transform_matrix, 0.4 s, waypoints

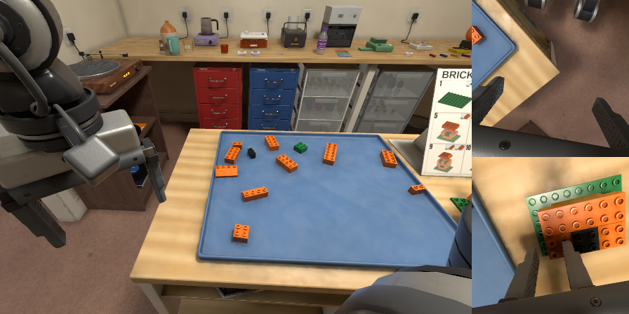R 54 -700 842, -1 0 -100, -66 -75 1, 30. L 342 -9 997, 0 0 -100, 0 100 0, 110. Base. Camera 112 -47 1223, 65 -43 -62, -55 -84 0
right matrix: 0.754 -0.657 -0.012 0.054 -0.657 -0.754 0.003 -0.700 -0.011 0.006 -1.000 0.842; gripper: 0.030
left matrix: -1.000 0.000 0.000 0.342 0.000 1.000 0.001 -0.009 0.000 0.001 -1.000 0.997; gripper: 0.110
base: 0.000 0.000 0.000

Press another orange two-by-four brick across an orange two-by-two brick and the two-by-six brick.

right matrix: 0.754 -0.657 -0.010 0.056 -0.657 -0.754 0.009 -0.698 -0.013 0.000 -1.000 0.847
left matrix: -1.000 0.000 0.000 0.342 0.000 1.000 0.000 -0.009 0.000 0.000 -1.000 0.997
